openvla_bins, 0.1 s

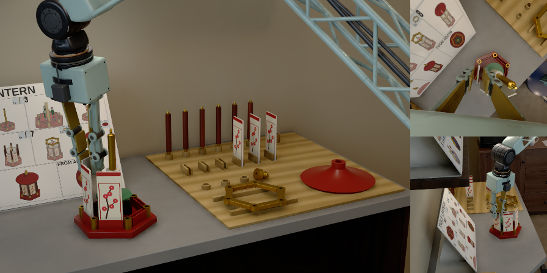R -259 55 1538, 8 90 44, 86 15 -48, 26. Camera 675, 0 -95 -31

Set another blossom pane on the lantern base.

128 128 128 128 128 128 38
